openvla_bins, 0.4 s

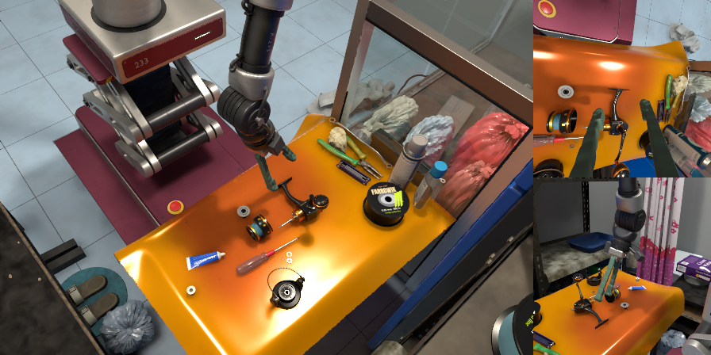R 34 -16 999, 29 41 86, 52 -83 22, 68. Camera 909, 4 -58 -82

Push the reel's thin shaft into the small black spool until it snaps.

175 107 150 178 148 186 181
